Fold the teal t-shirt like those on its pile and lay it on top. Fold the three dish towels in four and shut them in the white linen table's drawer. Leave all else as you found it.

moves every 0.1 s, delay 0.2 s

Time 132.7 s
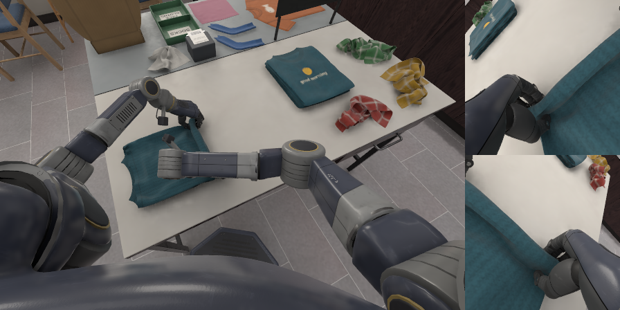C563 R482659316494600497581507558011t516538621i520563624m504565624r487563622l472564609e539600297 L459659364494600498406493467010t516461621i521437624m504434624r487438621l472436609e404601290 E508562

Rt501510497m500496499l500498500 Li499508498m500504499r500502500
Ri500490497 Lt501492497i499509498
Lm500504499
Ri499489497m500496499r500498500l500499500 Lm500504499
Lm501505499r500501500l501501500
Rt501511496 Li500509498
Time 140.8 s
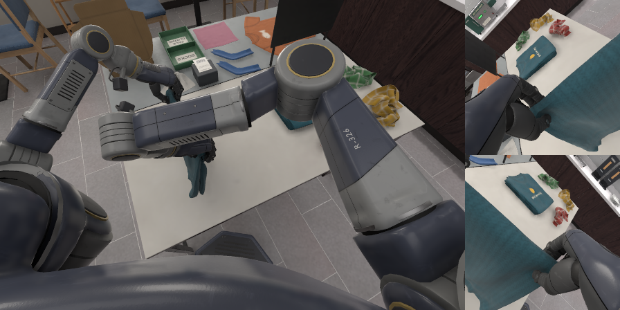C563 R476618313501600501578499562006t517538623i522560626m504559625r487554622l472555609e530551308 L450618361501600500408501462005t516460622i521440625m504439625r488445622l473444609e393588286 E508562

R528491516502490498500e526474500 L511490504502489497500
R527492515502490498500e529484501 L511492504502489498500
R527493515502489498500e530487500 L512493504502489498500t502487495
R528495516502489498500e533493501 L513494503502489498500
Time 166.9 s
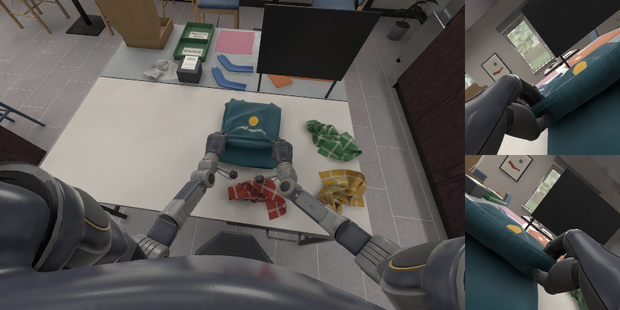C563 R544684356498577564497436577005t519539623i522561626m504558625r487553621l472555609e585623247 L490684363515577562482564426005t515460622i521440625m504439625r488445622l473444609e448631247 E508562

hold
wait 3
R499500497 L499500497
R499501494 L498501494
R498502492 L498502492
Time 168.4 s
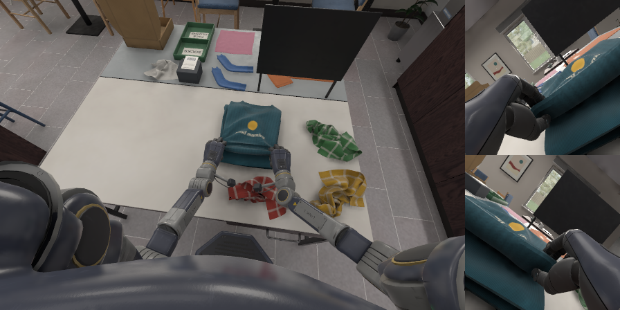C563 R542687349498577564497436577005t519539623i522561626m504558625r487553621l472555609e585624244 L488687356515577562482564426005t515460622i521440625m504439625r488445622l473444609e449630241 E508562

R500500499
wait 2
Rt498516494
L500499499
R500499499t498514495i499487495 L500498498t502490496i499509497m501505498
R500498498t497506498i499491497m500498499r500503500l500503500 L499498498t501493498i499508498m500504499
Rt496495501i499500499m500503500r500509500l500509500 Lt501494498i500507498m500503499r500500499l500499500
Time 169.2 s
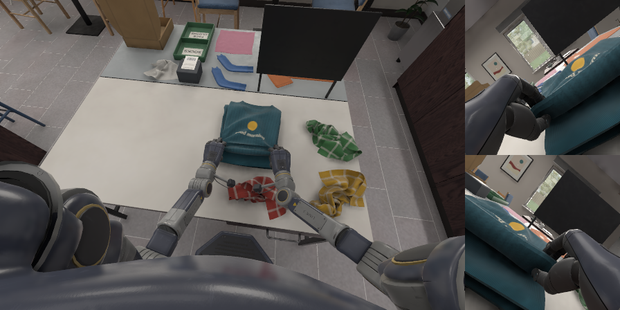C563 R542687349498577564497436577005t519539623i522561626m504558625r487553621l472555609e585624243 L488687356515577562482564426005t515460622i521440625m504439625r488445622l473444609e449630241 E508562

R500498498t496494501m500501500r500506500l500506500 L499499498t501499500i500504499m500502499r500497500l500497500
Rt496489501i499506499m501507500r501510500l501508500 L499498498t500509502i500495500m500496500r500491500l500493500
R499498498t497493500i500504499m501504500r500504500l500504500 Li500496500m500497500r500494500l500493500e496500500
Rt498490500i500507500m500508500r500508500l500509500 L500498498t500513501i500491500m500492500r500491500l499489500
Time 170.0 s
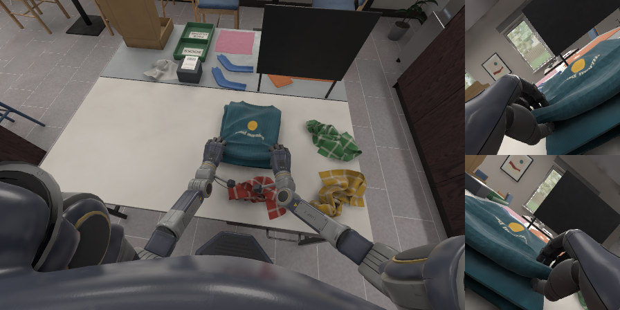C563 R542686348498577564497436577028t514525625i521567625m504568625r487567621l473569609e586624243 L488686355515577562482564426027t515474625i521433625m504433625r487434622l472432609e448630240 E508562

R500499499t500496500r500504500l500504500 Li500496500
hold
hold
hold
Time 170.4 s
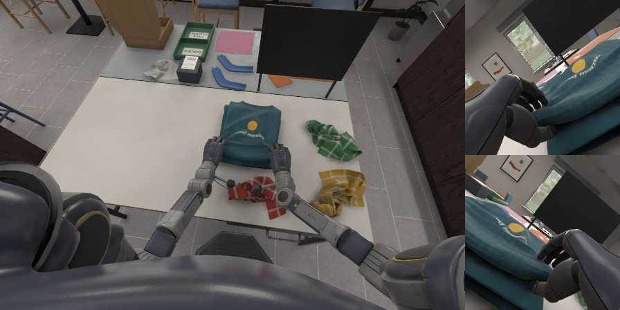C563 R542686348498577564497436577037t515521625i521573625m504573625r487573621l473575609e586624242 L488685355515577562482564426037t515479625i521427626m504427625r487427622l472425609e448630239 E508562

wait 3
R500499494t500499500m500501500l500501500 L498499494t500501500i500499500r500499500l500499500e496499497
R500498488499500500500t500497500i500502500m500502500r500502500l500502500 L497498489499500501500t500502500i500498500m500498500r500498500l500498500e494498491
R501496483497500500500 L495496484497500501500e494497485
R501495479496500500500i500502500m500502500r500503500l500502500 L493495480497500501500t500503500i500498500m500497500r500498500l500498500e494496481
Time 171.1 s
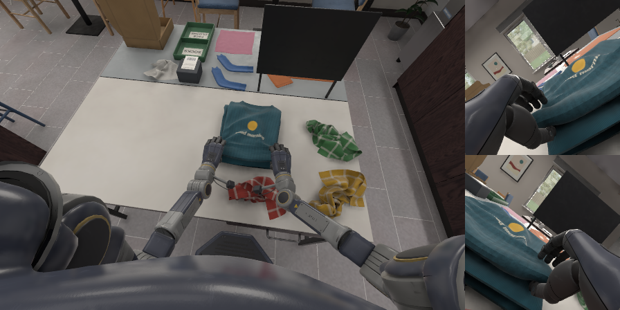C563 R542686346498577564497436577040t515520625i521574625m504575625r487575621l472577609e586623242 L488686353515577562482564425040t515480624i521426626m504426625r487425622l472423609e448630239 E508562

R501494478496500500500 L493494480497500501500e494495481
R501493480496500500500t500498500i500502500m500502500l500502500 L493493481496500500500t500502500i500498500m500498500r500498500l500498500e495494482
R502492483496500500500 L493492484496500500500e496494483
R502491484496500500500i500502500r500501500 L493491486496500501500t500501500r500498500l500498500e498494484
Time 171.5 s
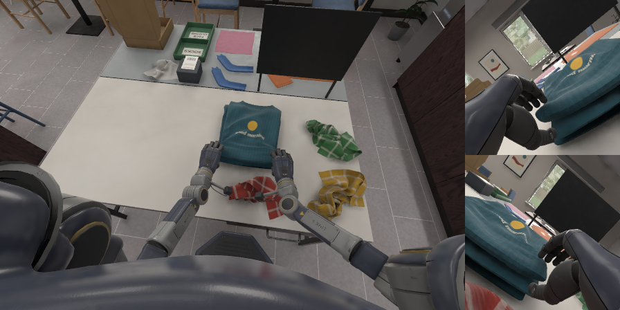C563 R542684339498580560497440580044t515517625i521576625m504577625r487577621l472579609e591621237 L485684347514580559481560423045t515483624i521424626m504423626r487423622l472421609e445628231 E508562

R502489485496500499500m500501500l500501500 L493489487496500501500i500499500e502494483
R502488486496500499500t500499500r500502500l500501500 L493488487496500501500t500502500i500499500m500499500e508493482
R502486487495500500500e514489496 L493486487496500502500r500499500
R503483488495500500500t500499500i500501500m500501500l500501500e518487501 L493484488496499501500i500499500m500499500r500499500l501499500e522492481
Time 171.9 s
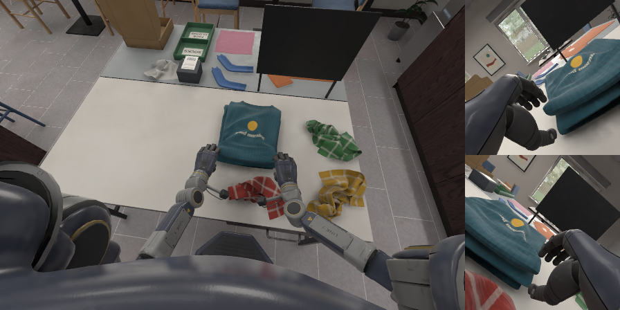C563 R544679331498584555497445584048t515516625i521578625m504578625r487578621l472581609e596618232 L482679339513584553480554418047t514484624i521422626m504422626r487421622l472419609e444625223 E508562

R503482489495500500500e521484507 L494482490496500501500e528492483
R503480489496500500500t501499500i500501500m500501500r500501500l500501500e523480514 L495479492496500501500t501501500i500498500m500499500r500499500l500499500e531491486
R503478491496500500500i500501500m500501500l500501500e520481511 L494478492495500501500i500499500
R502478492495500500500t500499500 L494478493495500501500i500499500r500499500l500499500
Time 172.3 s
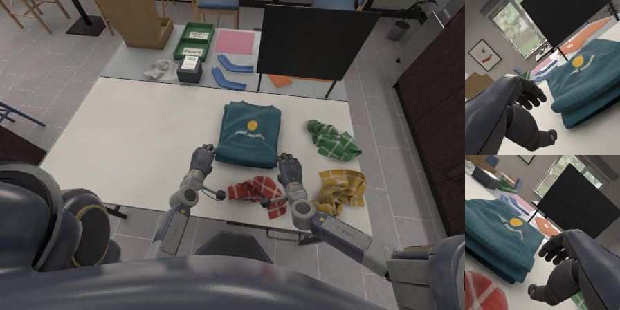C563 R545672326498588548497452588050t514515625i521579625m504579625r487580621l472582609e604612233 L479672335511587547479549415050t514486624i521421626m504421626r487420622l473418609e453621216 E508562

R502481494496500500500t500499500 L495481495497500501500
R501486496 L496486497498500501500e508497498
R500492498499500499500 L497493498e501499499
hold
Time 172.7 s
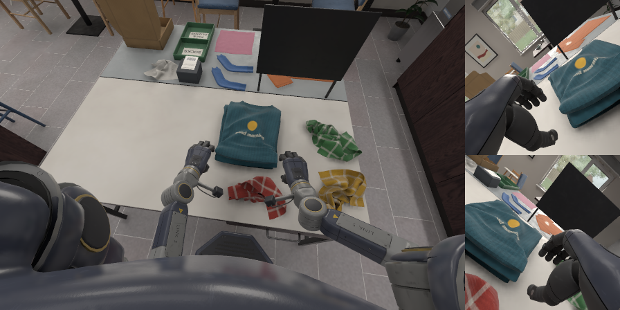C563 R546664323498590543497457590051t515514625i521580625m504580625r487580621l472582609e610605235 L477663332510590542479543412051t515486624i521420626m504420626r487420622l472417609e465618212 E508562

R499499499500500500500 L499500499
R499500499
hold
hold
hold
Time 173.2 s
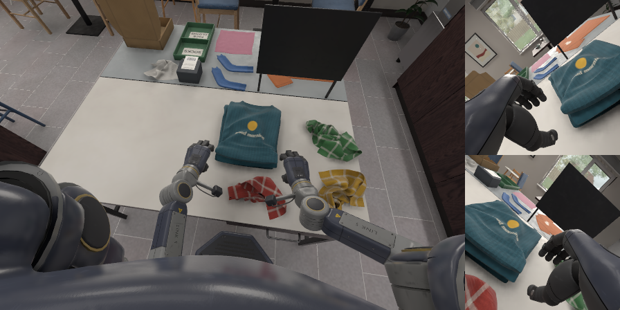C563 R546662322498591542496458591051t515514625i521580625m504580625r487581621l472582609e611604235 L477662332509591541479542412051t515486624i521420626m504420626r487419622l473417609e466617212 E508562

hold
R498500500 L499500500
hold
L499500499
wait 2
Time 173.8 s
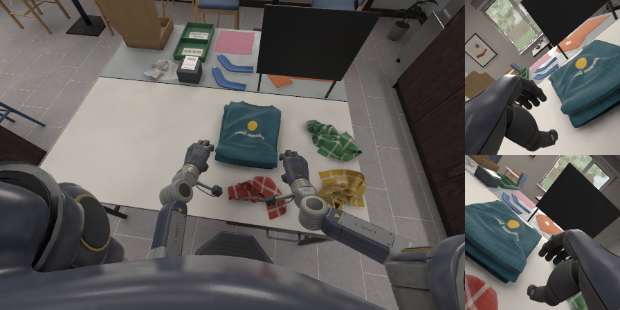C563 R546663322498591542497458591051t515514625i521580625m504580625r487581621l472582609e611604236 L477663332509591541479542412051t515486624i521420626m504420626r487419622l473417609e465617212 E508562

hold
L500498501501500499500
L502494505503500499500
L503490509505500499500e500503504
L504487512507500498500e500504505
L505484515509500498500e498505507
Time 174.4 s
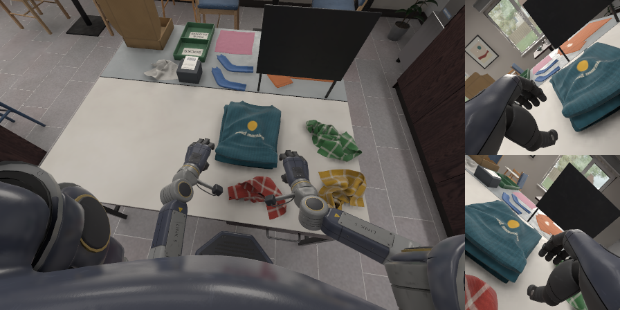C563 R546663323498591542496458591051t515514625i521580625m504580625r487581621l472582609e611604236 L478661334510589544479545413051t515486624i521420626m504420626r487419622l473417609e465618212 E508562

L505481518511500498500e497505508
L505478519512499497500e496506510
L503476520512497497500e495507511
L501475521512496497500e495508512
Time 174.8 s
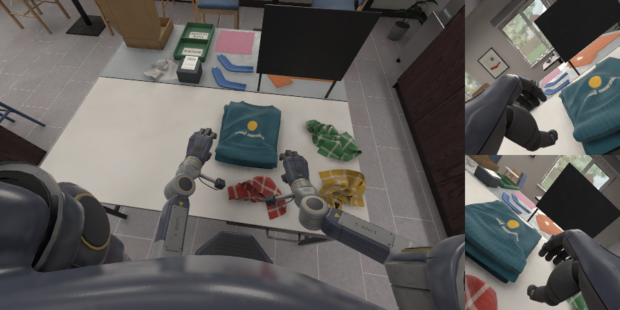C563 R546663323498591542497458591051t515514625i521580625m504580625r487581621l472582609e611604236 L480653342513582556481558421051t515486624i521420626m504420626r487419622l473417609e464620215 E508562

L499476522511494497500e495508514
L496478521510493498500e493508515
L494481520509492498500e492508516
L492485519506491498500e492508517
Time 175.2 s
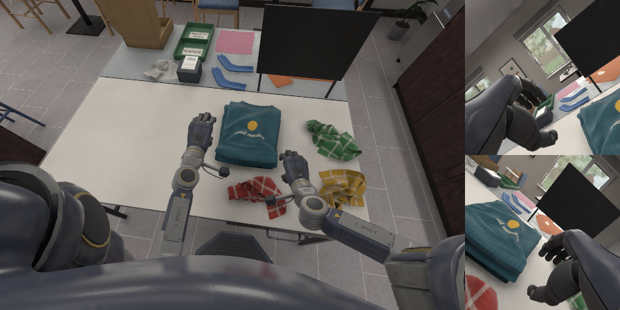C563 R546662322498591542497458591051t515514625i521580625m504580625r487581621l472582609e611604236 L480642352511570570489571431051t515486624i521420625m504420626r487419622l473417609e463623221 E508562

L491491518503491499500e491507518
L491498517499491500500e490507520
L492504514496491500500e490507519
L494510510493492501500
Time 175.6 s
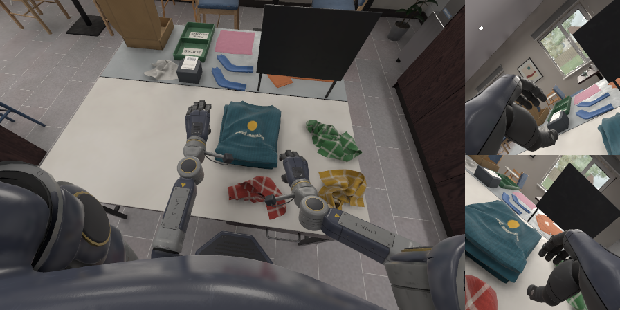C563 R546663322498591542496458591051t515514625i521580625m504580625r487581621l472582609e611604236 L477637361502565576499576435051t515486624i521420625m504420626r487419622l473417609e459626228 E508562

L496516507490495502500
L499520505487497502500
L503522502485499501500
L506523499484501501500
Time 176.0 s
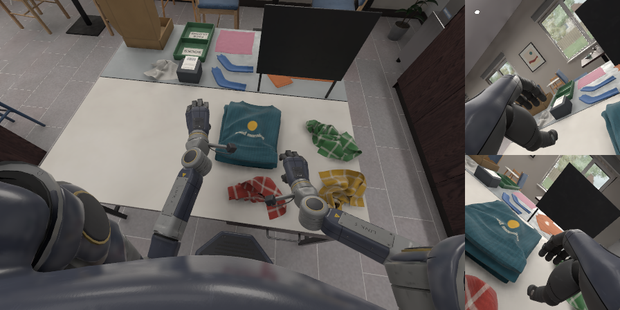C563 R546663322498591542497458591051t515514625i521580625m504580625r487581621l472582609e611604235 L474643365494574567504567426051t515486624i521420625m504420626r487419622l473417609e455629236 E508562

L509523497484503501500
L511521494484505500500
L512518492484506500500
L514516490485507500500
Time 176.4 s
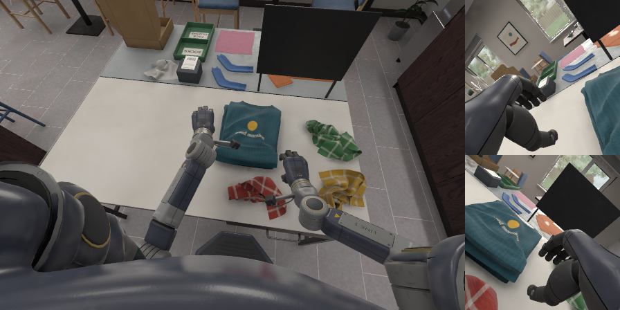C563 R546663322498591542496458591051t515514625i521580625m504580625r487581621l472582609e611604235 L478654364494588547501548412051t515486624i521420625m504420626r487419622l473417609e449630244 E508562

L514513489486508499500e488500518
L514510489487508499500
L511509489488507499500
L512507488490507499500
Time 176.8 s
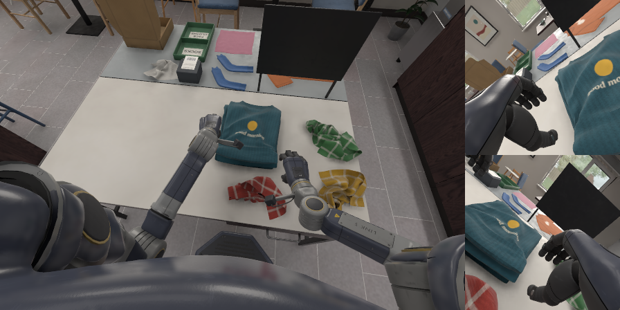C563 R546663322498591542496458591051t515514625i521580625m504580625r487581621l472582609e611604235 L484661360498596529493529405051t515486624i521420626m504420626r487419622l473417609e445631251 E508562

L509504489492506499500
L507503491493505499500
L505501493495504500500
L503501495497503500500
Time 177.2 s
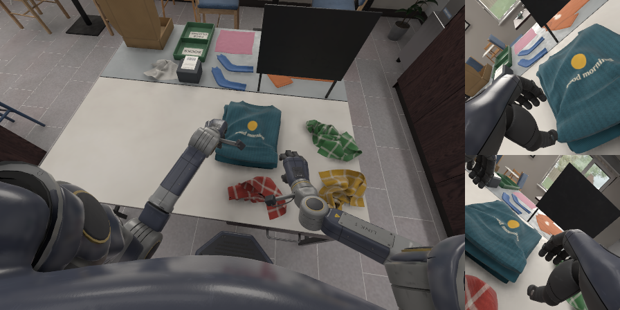C563 R546662322498591542496458591051t515514625i521580625m504580625r487581621l472582609e611604235 L489664354501599513482513402051t515486624i521420625m504420626r487419622l473417609e442630256 E508562

hold
hold
hold
R498499506498500500500 L499499500500500500500
R497499514497500500500 L500500501
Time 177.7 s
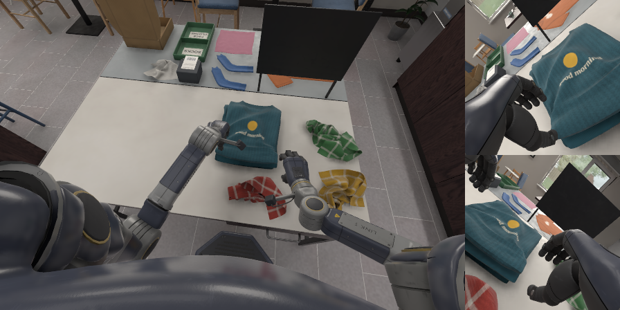C563 R546662322498591542496458591051t515514625i521580625m504580625r487581621l472582609e611604235 L490665353502600509478509403051t515486624i521420625m504420626r487419622l473417609e441630258 E508562

R496501521495500500500 L500502502499500500500
R495502526494501500500 L500503502
R494503527493501499500 L500504502
R494504525493501499500 L499505502
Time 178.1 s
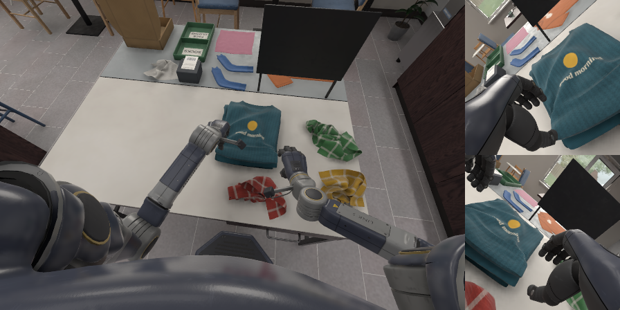C563 R545663328498593538497462593051t515514625i521580625m504580625r487581621l472582609e610605241 L490665354502600508478508403051t515486624i521420625m504420626r487419622l473417609e440630260 E508562

R495505523493500500500 L499505502499500500500
R495506521493500500500 L500506501
R496506519494501500500e494495529 L500508501
R497507517494501500500 L500509501
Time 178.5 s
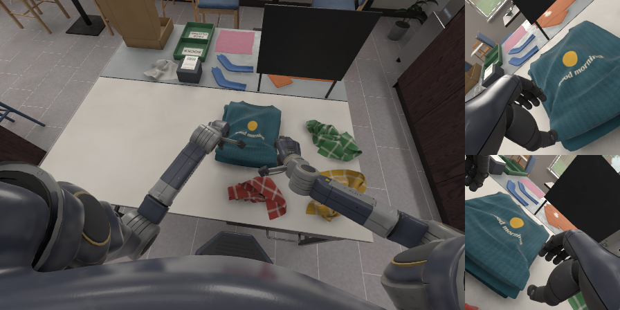C563 R543665339499596527497473596051t515514625i521580625m504580625r487581621l472582609e607607254 L491668355502600507478507403051t515486624i521420625m504420626r487419622l473417609e439629261 E508562

R498508514493501500500 L500509502499500500500
R498509511493501500500 L500509502
R499510509494501500500 L499509502e496498507
R499511506495500500500 L500510501500500500500
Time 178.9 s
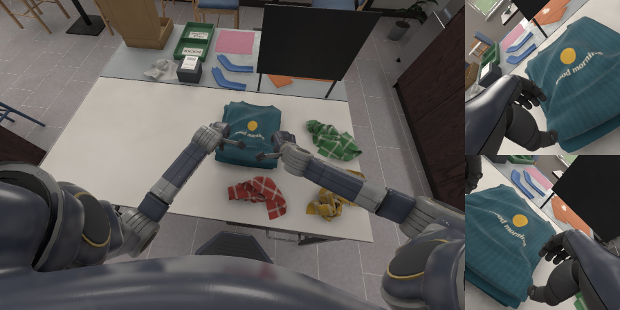C563 R541669347500599516499484599051t515514625i521580625m504580625r487581621l472582609e604604265 L491672355501600506478506403051t515486624i521420625m504420626r487419622l473417609e439629263 E508562

R500513504496500500500 L500512501499500500500
R500516503497500500500 L500514501
R500520502498500500500 L500515501
R500522501498500500500 L500516501499500501500
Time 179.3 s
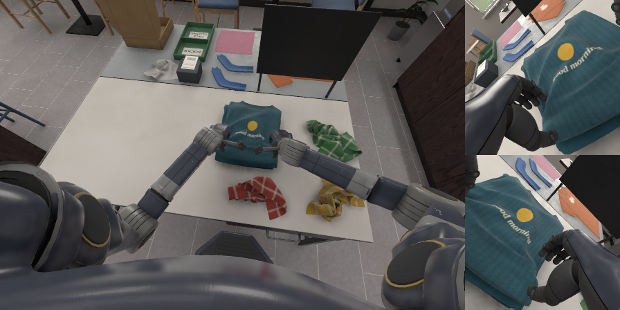C563 R541674350500600508499492600051t515514625i521580625m504580625r487581621l472582609e601603271 L491677357501600505478505402051t515486624i521420625m504420626r487419622l473417609e438629265 E508562

R500522499498500500500e491504505 L499518500
R500520498e492504504 L499518499
R499516497 L500515497
R499511496500500500500 L500511496
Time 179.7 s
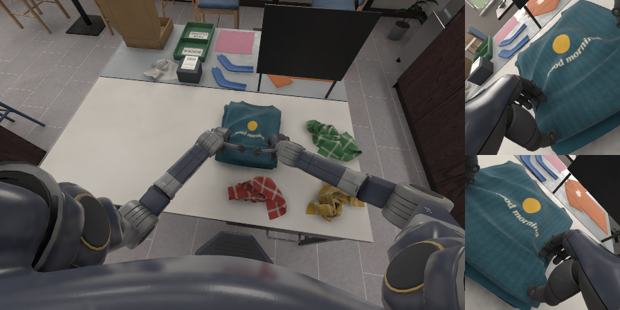C563 R541684350500600504499496600051t515514625i521580625m504580625r487581621l472582609e597606273 L491684357500600503478503402051t515486624i521420625m504420626r487419622l473417609e438628267 E508562

R500507497 L499507496t499500500
R500506498 Lm501500500
hold
Rr501500500
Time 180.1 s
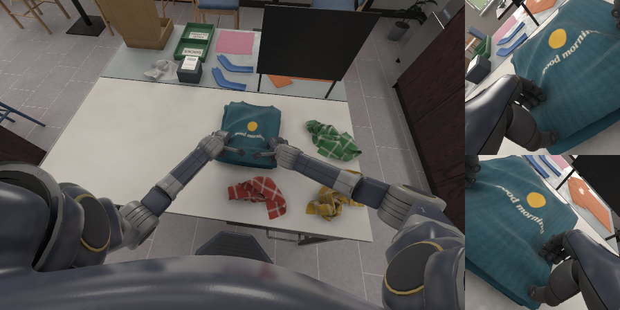C563 R541688351500600504499496600052t514514624i521580625m504581625r487581621l472582609e596607274 L491688358501600504478504402053t516487624i521419625m504419625r487419622l473417609e438628267 E508562

Li499501500
Rt502500500 Lt498499500
hold
Lm500501500
hold
